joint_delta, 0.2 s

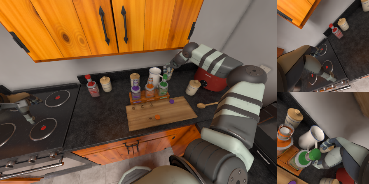R joints 134 62 48 82 60 2 -54, 560 -473 244, 1 0 -100, 95 -32 1, 48, tips 13 9 104, 20 70 105, 6 70 105, -8 34 54. L joints 170 35 31 119 48 -16 -18, 472 230 351, 0 0 -100, -100 0 0, 81, tips 13 10 103, 18 -89 104, 3 -89 105, -11 -90 102. Torso joints 826. Base. Camera 127 -35 669, 62 -29 -73, -43 -90 0

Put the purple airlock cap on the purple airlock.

R541538494512510467418501t500499500i500501500m500501500r500500501 L500500500501500500501500 B500500500
